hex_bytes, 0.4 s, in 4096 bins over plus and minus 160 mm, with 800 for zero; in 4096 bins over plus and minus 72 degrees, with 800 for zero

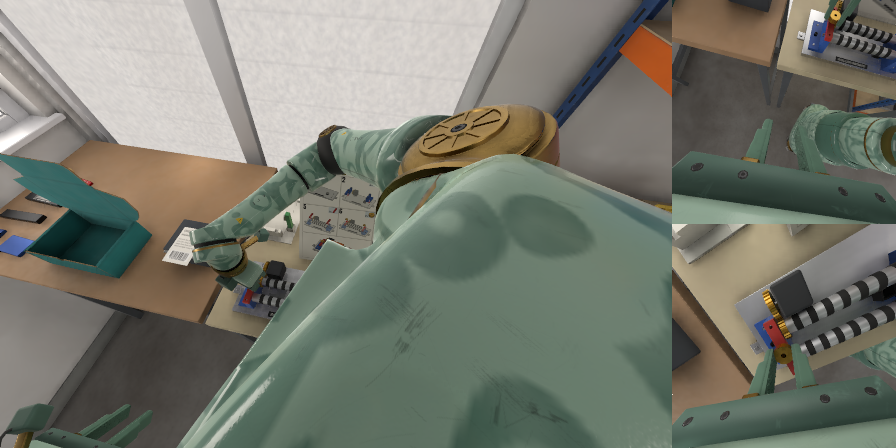R -220 585 223, -1 100 2, 90 1 -44, 22. L -343 516 -38, 9 88 47, 98 1 -19, 32. Base. Head -60 55. Camera 670, 0 82 57, 100 0 0

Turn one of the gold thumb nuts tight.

8077FC8007FE7FA29BB25800800800800800800B56800800800800800
